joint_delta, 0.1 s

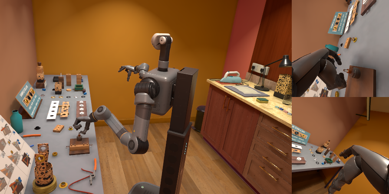R joints -18 55 13 136 15 -51 47, 529 -396 307, 56 -9 -82, 81 -14 57, 96, tips 17 -13 122, 29 102 125, 6 107 125, -13 40 67. L joints -13 29 -27 123 -29 -66 30, 483 276 75, 23 46 -86, -97 8 -22, 14, tips 17 -25 108, 26 -67 109, 6 -43 75, -13 -40 66. Torso joints 685. Base. Camera -357 1269 809, 35 -87 -34, -91 -40 9

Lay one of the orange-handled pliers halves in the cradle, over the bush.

R501500499500499499501500t500500500i501504499m500500500r500500500 L508516541564563471470501t500500500i500499500m500500499r500500499 B500500500
